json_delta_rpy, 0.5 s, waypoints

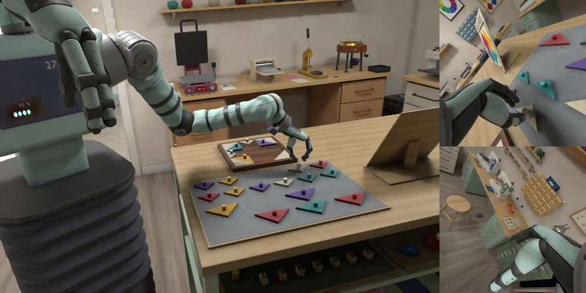R 503 -44 442, -1 0 -100, 100 0 -1, 81, tips 13 -10 103, 18 89 104, 3 90 105. L 223 664 57, 0 0 -100, -62 -79 0, 21, tips 13 -23 104, 20 -56 105, 6 -56 105. Base. Camera 829 -135 522, -73 57 -39, 64 77 -6

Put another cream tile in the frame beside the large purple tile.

{"right": {"position": {"x": -0.2, "y": 0.4, "z": -0.1}, "rotation": {"roll": 0.1, "pitch": -0.1, "yaw": 0.0}}, "left": {"position": {"x": 1.5, "y": -1.3, "z": 0.0}, "rotation": {"roll": 0.3, "pitch": 0.2, "yaw": 38.4}, "thumb": {"thumb_x": 0.2, "thumb_y": 0.0, "thumb_z": 0.0}, "index": {"index_x": 0.0, "index_y": -0.1, "index_z": 0.0}, "middle": {"middle_x": 0.0, "middle_y": -0.1, "middle_z": 0.0}}, "base": {"forward": 0.1, "left": 0.0, "turn_left": 0.0}}
